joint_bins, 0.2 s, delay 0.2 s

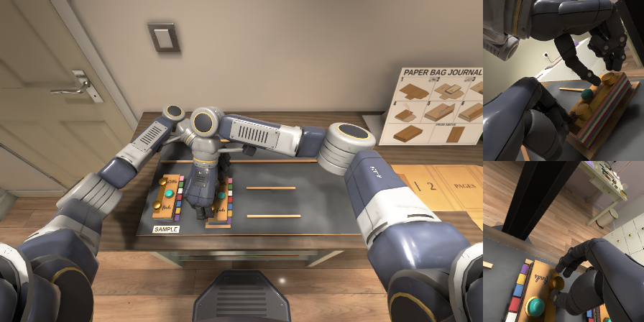R joints -2 73 -82 73 109 -94 -92, 324 85 966, 0 0 -100, -97 23 0, 26, tips 15 26 124, 24 68 126, 7 68 126, -10 40 66, -21 39 60. L joints 27 56 -67 54 115 -105 -96, 426 66 947, -36 -36 -86, 49 71 -50, 0, tips 21 -44 80, 17 -47 124, 6 -44 74, -10 -40 66, -22 -39 59. Torso joints 627. Base. Head 0 54. Camera 107 1 1478, 58 0 -81, 0 -100 0

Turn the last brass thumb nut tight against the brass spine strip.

115 139 111 119 135 119 91 70 128 128 128 128 128 128 128 128 128 128 128 128 128 128 128 128 128 128 128 128 128 129 0 128 128 128 128 128 128 128 128 128 128 128 128 128 128 128 127 128 128 128 128 128
